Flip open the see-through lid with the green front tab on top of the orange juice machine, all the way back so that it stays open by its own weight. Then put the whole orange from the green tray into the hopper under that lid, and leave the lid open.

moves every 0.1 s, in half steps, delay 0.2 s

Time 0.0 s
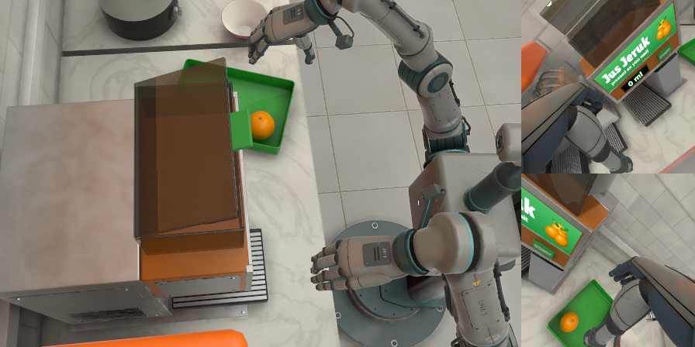C568 R519711397500600500400500500093t515490622i521603619m504605623r487605619l472601598e600727404 L545707294501600500600499499093t515510622i521397619m504395623r487394619l472398598e609729263

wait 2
Re511490507
Re519482514
Re526476518 L500502500e500494484
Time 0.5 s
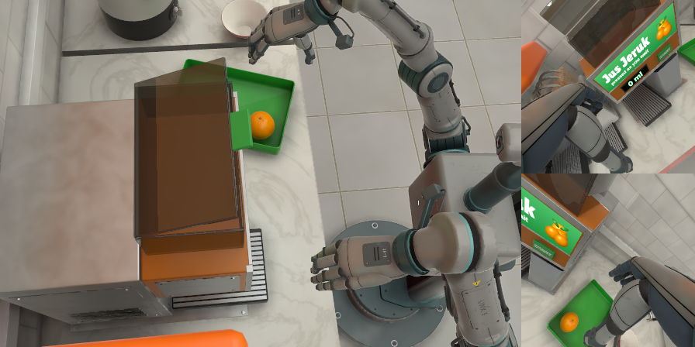C568 R519711397500600500400500500093t515490622i521603619m504605623r487605619l472601598e600727404 L545707294501600500600499499093t515510622i521397619m504395623r487394619l472398598e609729263

R500502500e528474519 Le500494482
Re530470521 Le502492478
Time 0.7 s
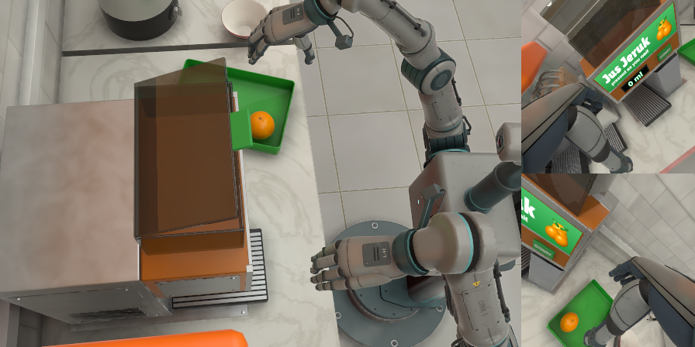C568 R519711397501600500400501500093t515490622i521603619m504605623r487605619l472601598e602725405 L545706294501600500600499499093t515510622i521397619m504395623r487394619l472398598e609729262

Re528468521 Le502490476
Re530464521 Le501488474
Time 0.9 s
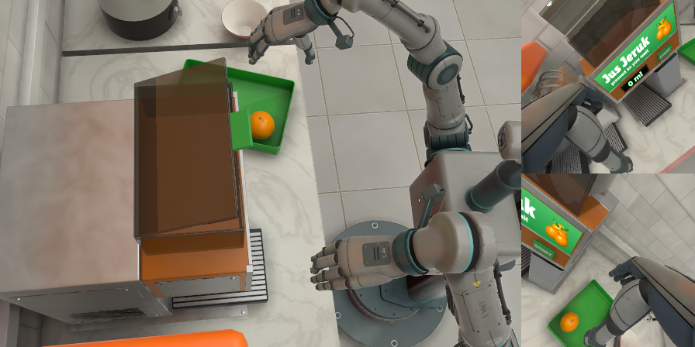C568 R519711397501600500400500500093t515490622i521603619m504605623r487605619l472601598e604722407 L545707294501600500600499500093t515510622i521397619m504395623r487394619l472398598e609728260

R500500502e530462521 Le501486472
Re528460521 Le499486472
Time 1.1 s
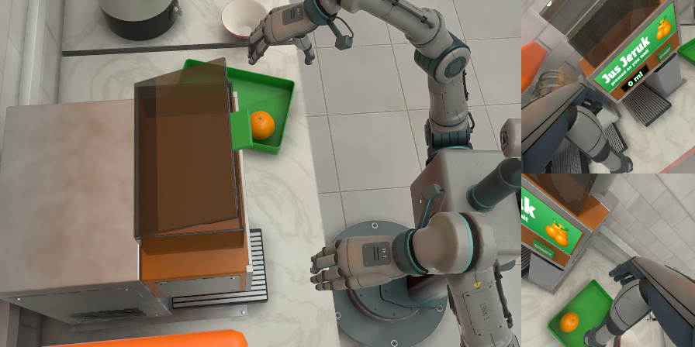C568 R519711397501600500400501500093t515490622i521603619m504605623r487605619l472601598e608719409 L545707293500600500600500499093t515510622i521397619m504395623r487394619l472398598e610727258

Re526460524 Le499484470
R498502500e519464534 L498502500e501482470
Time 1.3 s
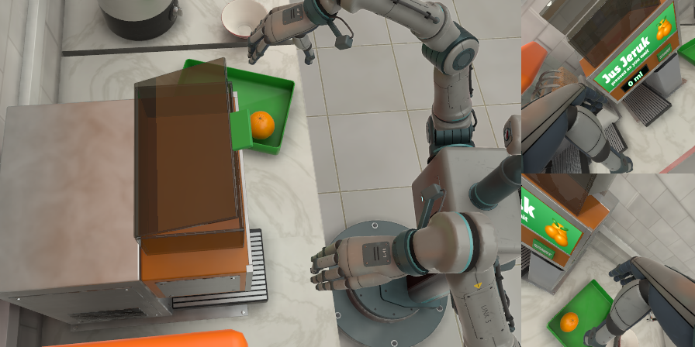C568 R519711397501600500400501500093t515490622i521603619m504605623r487605619l472601598e611715411 L545707294500600500600500499093t515510622i521397619m504395623r487394619l472398598e610725255

Re510468543 Le501482472
Re507472546 Le501482474
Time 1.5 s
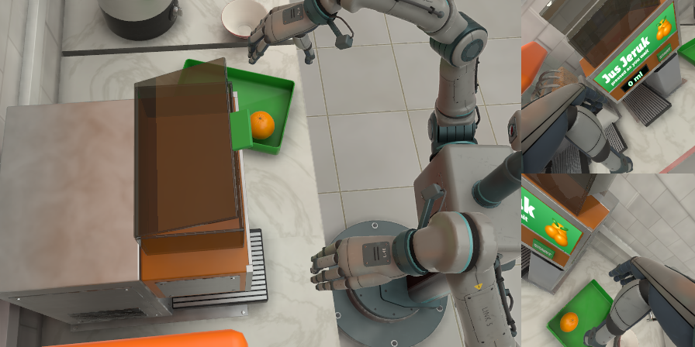C568 R519711397501600500400501500093t515490622i521603619m504605623r487605619l472601598e614711414 L545707294500600500600500499093t515510622i521397619m504395623r487394619l472398598e610724251

Re504474542 Le502482476
Re504474538 Le500482476
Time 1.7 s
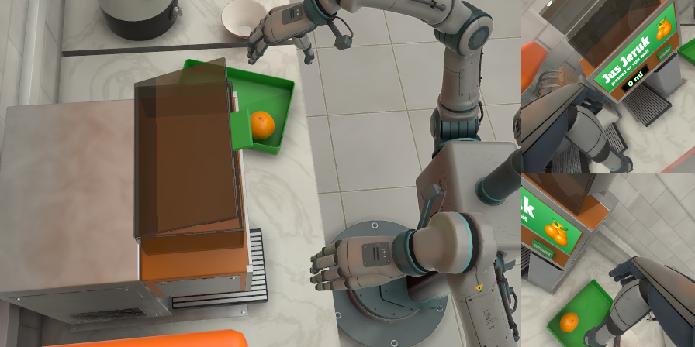C568 R519711397500600500400500499093t515490622i521603619m504605623r487605619l472601598e615707419 L545707293500600500600500500093t515510622i521397619m504395623r487394619l472398598e610722248

Re503472534 Le500482478
Re503472532 Le502482478
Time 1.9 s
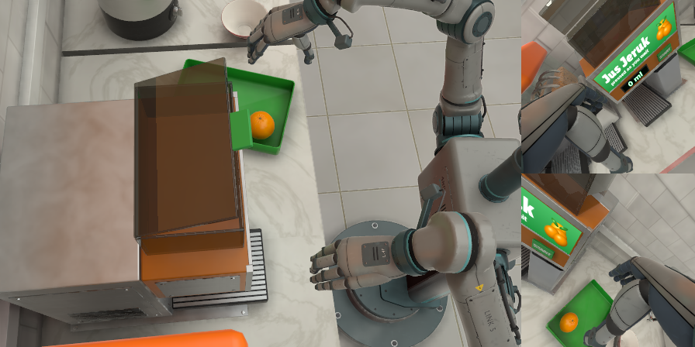C568 R519711397500600500400500500093t515490622i521603619m504605623r487605619l472601598e615704423 L545707294500600500600500500093t515510622i521397619m504395623r487394619l472398598e610720246

Re503472528 Le502482480
Re502472524 Le502482482
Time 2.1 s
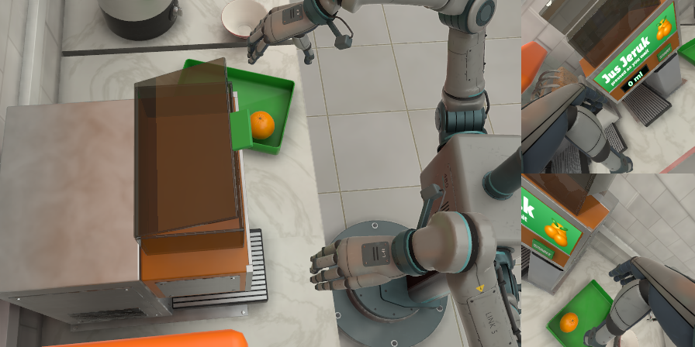C568 R519711397500600500400500500093t515490622i521603619m504605623r487605619l472601598e616701427 L545707294500600500600500500093t515510622i521397619m504395623r487394619l472398598e610718243

Re502472522 Le500482482
Re502472522 Le500482482
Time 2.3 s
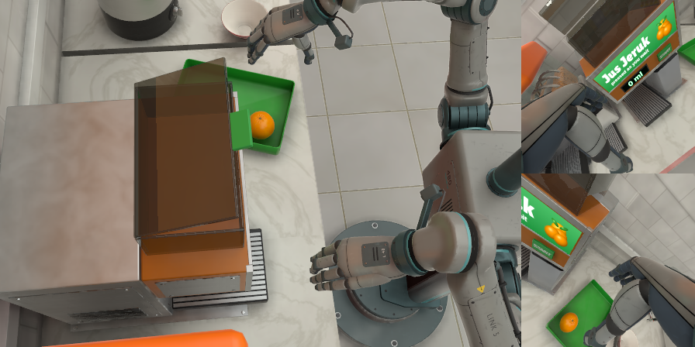C568 R519711397500600500400500499093t515490622i521603619m504605623r487605619l472601598e616698430 L545707293500600500600500500093t515510622i521397619m504395623r487394619l472398598e610716241

Re502472520 Le502480484
R498500500e502472518 Le502480484
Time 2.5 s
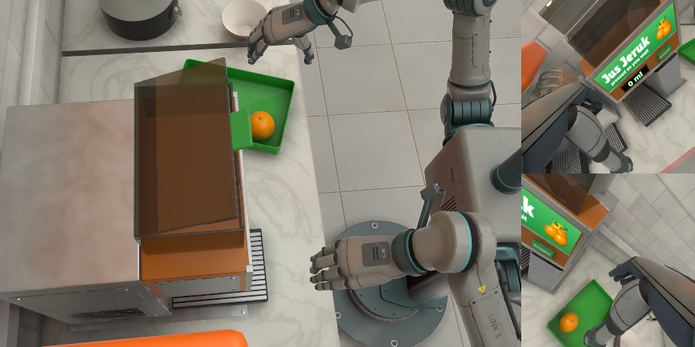C568 R519711397500600500400500500093t515490622i521603619m504605623r487605619l472601598e617695433 L545707294500600500600500500093t515510622i521397619m504395623r487394619l472398598e610714239

Re502472518 Le501482486
Re502470516 Le501482486
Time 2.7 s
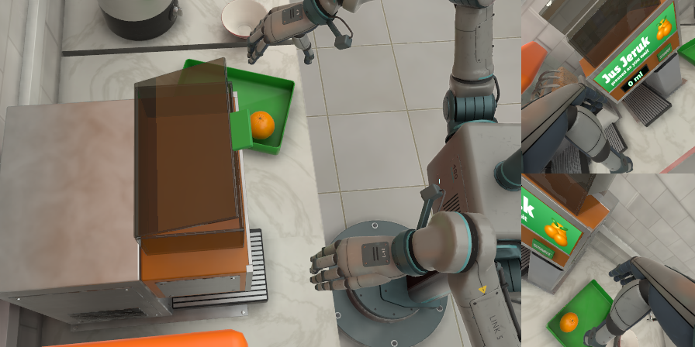C568 R519711397500600500400500499093t515490622i521603619m504605623r487605619l472601598e617692435 L545707293500600500600500500093t515510622i521397619m504395623r487394619l472398598e611712237

Re502470516 Le503480486
Re501474514 L498500500e503482488
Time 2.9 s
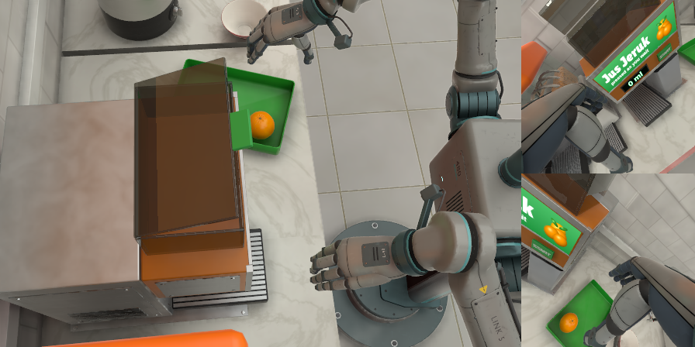C568 R519711397500600500400500499093t515490622i521603619m504605623r487605619l472601598e617689437 L545707293500600500600500500093t515510622i521397619m504395623r487394619l472398598e611710235

Re501480510 Le501486492
Re501484506 L500498500e501490494
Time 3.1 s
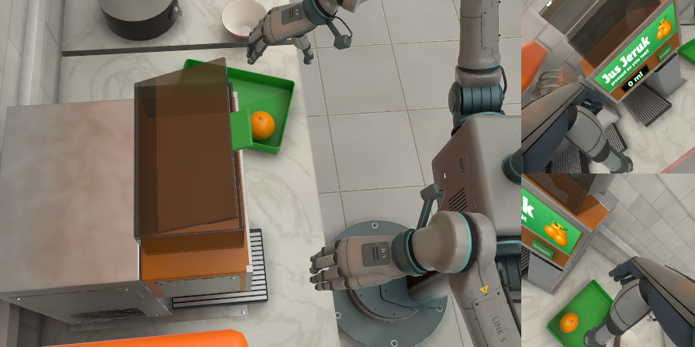C568 R519711397500600500400500499093t515490622i521603619m504605623r487605619l472601598e617686438 L545707294500600500600500500093t515510622i521397619m504395623r487394619l472398598e611708233

R500498500e500486504 Le502492496
Re500490504
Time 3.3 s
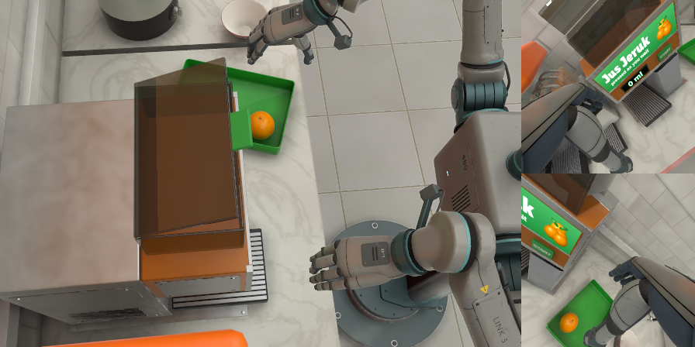C568 R519711397500600500400500500093t515490622i521603619m504605623r487605619l472601598e617683440 L545707294500600500600500500093t515510622i521397619m504395623r487394619l472398598e611706232

hold
hold
